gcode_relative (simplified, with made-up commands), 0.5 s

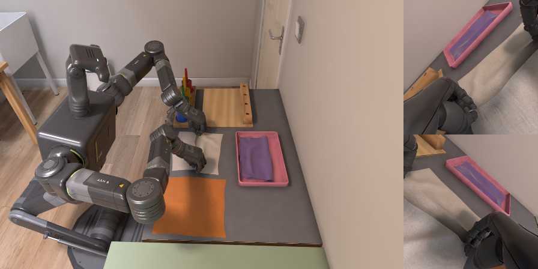R 466 43 15, 1 3 -100, 98 19 1, 0, tips 15 44 122, 22 57 125, 5 60 124, -13 55 122, -28 57 110. L 450 245 15, 1 5 -100, -100 5 -1, 0, tips 15 -43 123, 18 -56 126, 4 -53 125, -12 -49 121, -28 -51 109. Base. Camera 633 -726 891, -12 73 -67, 99 14 -4

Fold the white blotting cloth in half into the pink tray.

T1 G91 G1 X0.2 Y0.3 Z31.5
T1 M100 (thumb) 0.6 0.9 -0.5
T1 M100 (index) 0.0 -1.1 0.3
T1 M100 (ring) 0.0 -1.5 0.0
T2 G91 G1 X0.1 Y0.3 Z30.7
